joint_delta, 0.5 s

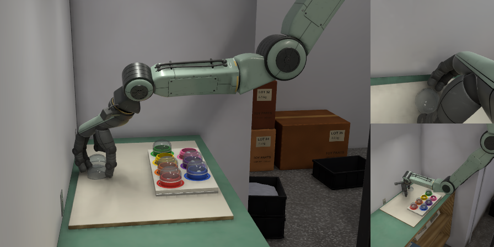R joints 12 26 62 -27 -62 50, 707 -205 32, 0 0 -100, 57 -82 0, 59, tips 19 17 148, 31 96 150, 8 95 149, -13 48 80. Torso joints 796. Base. Camera 906 919 464, -35 -90 -27, -93 36 1

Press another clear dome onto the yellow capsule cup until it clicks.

R500500499500500500484t500508500i500490500m500492500r500500499 B500500500
